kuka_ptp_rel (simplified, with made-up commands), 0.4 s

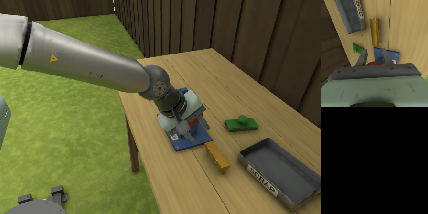R joints 56 55 49 86 -53 25 -79, 704 -251 106, 58 0 -82, -82 0 -58, 42. Torso joints 517. Base. Camera 453 -666 544, 26 76 -60, 95 -33 -1

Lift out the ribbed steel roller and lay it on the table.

PTP_REL {A1 -3.61, A2 -10.37, A3 -1.16, A4 9.68, A5 -0.20, A6 -2.24, A7 10.89}
